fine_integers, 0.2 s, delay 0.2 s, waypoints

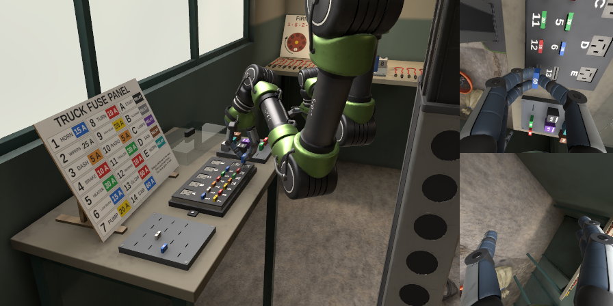R 299 -581 1, 34 -52 -78, 55 -57 61, 126, tips 0 -75 146, 12 74 147, -12 74 147. L 377 -113 67, -12 0 -99, 99 -1 -12, 3, tips 0 9 144, 12 -10 146, -12 -11 146. Base. Camera 12 938 572, 33 -85 -41, -93 -36 0
29933,-58141,143,23176,8847,1776,12610,0,-7486,14558,1152,7366,14673,-1151,7366,14673,37664,-11323,6704,-21674,-21509,1263,285,0,947,14438,1151,-1035,14617,-1152,-1062,14610,0,0,0

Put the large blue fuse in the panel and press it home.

29942,-58100,165,23181,8940,1734,12610,0,-7483,14560,1151,7360,14675,-1152,7360,14675,37664,-11323,5304,-21399,-21574,1595,0,0,-1153,13338,1152,754,13732,-1152,687,13774,0,4,0
